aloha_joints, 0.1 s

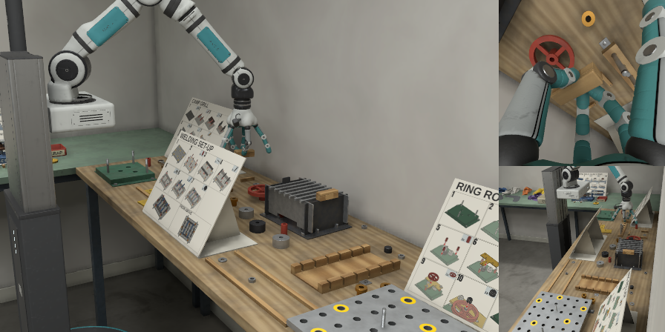R joints 24 41 98 1 42 -107, 569 -221 184, 0 1 -100, 12 99 1, 16, tips 0 -18 146, 95 -31 143, 8 13 145, -8 13 145, -90 -29 145. Torso joints 865. Base. Camera -387 -1833 654, 50 82 -27, 85 -52 1
[0.414, 0.707, 1.714, 0.011, 0.724, -1.871, 0.10, 0.000, -0.018, 0.146, 0.095, -0.031, 0.143, 0.008, 0.013, 0.145, -0.008, 0.013, 0.145, -0.090, -0.029, 0.145, 0.865, 0.000, 0.000, 0.000]

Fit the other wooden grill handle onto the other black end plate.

[0.478, 0.781, 1.568, 0.001, 0.788, -1.935, 0.11, 0.000, 0.015, 0.119, 0.095, -0.031, 0.143, 0.009, -0.017, 0.128, -0.012, -0.010, 0.134, -0.090, -0.029, 0.145, 0.865, 0.000, 0.000, 0.000]
